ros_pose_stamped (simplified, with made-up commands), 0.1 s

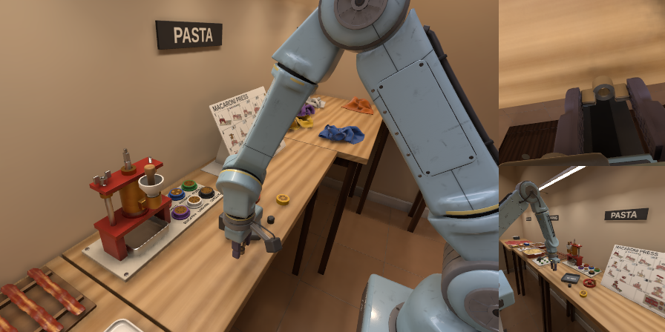R 462 -1 66, -1 0 -100, -1 -100 0, 37. Base. Camera 266 385 528, 38 -79 -48, -88 -46 7
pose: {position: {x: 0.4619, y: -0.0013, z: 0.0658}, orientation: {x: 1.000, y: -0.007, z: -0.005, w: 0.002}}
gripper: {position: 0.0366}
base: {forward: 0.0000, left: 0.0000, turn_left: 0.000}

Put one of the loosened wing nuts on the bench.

pose: {position: {x: 0.4605, y: -0.0011, z: 0.0331}, orientation: {x: 1.000, y: -0.008, z: -0.003, w: -0.002}}
gripper: {position: 0.0000}
base: {forward: 0.0000, left: -0.0001, turn_left: 0.000}
